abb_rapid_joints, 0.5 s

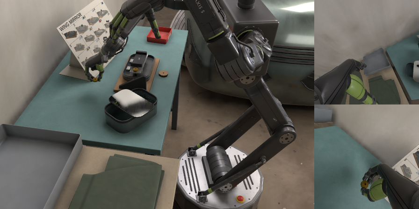R joints 92 14 -114 68 -119 60 -95, 644 -85 894, 0 -1 -100, 96 -26 0, 17, tips 15 32 124, 24 65 125, 5 63 125, -9 40 60, -21 39 54. L joints 126 55 -68 75 84 -110 19, 459 382 1353, 0 0 -100, -100 0 0, 96, tips 15 12 123, 21 -106 124, 4 -106 125, -13 -107 122, -28 -104 102. Torso joints 430. Base. Camera 480 1217 1791, -7 -77 -63, -100 9 1
T_ROB_R: MoveAbsJ [92.2,13.7,-114.1,68.4,-119.0,60.3,-94.8], vmax, fine, tool0;
T_ROB_R: g_MoveTo 16.6;
T_ROB_R: Set_thumb [15.2,32.3,124.1];
T_ROB_R: Set_index [24.0,64.9,125.2];
T_ROB_R: Set_middle [5.4,62.9,124.9];
T_ROB_R: Set_ring [-9.4,39.7,59.7];
T_ROB_R: Set_little [-20.9,39.4,53.9];
T_ROB_L: MoveAbsJ [126.0,54.7,-68.4,75.1,83.8,-109.9,19.2], vmax, fine, tool0;
T_ROB_L: g_MoveTo 96.0;
T_ROB_L: Set_thumb [15.1,12.0,123.1];
T_ROB_L: Set_index [21.1,-105.7,124.2];
T_ROB_L: Set_middle [4.0,-106.2,125.3];
T_ROB_L: Set_ring [-12.5,-106.9,121.5];
T_ROB_L: Set_little [-28.1,-104.4,102.2];
Set_torso [429.8];
Set_base [0.0,0.0,0.0];

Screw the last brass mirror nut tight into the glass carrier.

T_ROB_R: MoveAbsJ [100.2,26.8,-113.5,88.8,-118.9,61.7,-97.6], vmax, fine, tool0;
T_ROB_R: g_MoveTo 1.6;
T_ROB_R: Set_thumb [17.2,52.4,117.0];
T_ROB_R: Set_index [22.2,54.6,122.2];
T_ROB_R: Set_middle [5.4,54.0,120.9];
T_ROB_R: Set_ring [-10.4,41.5,56.4];
T_ROB_R: Set_little [-20.9,40.4,51.9];
T_ROB_L: MoveAbsJ [126.0,54.7,-68.4,75.1,83.8,-109.9,19.3], vmax, fine, tool0;
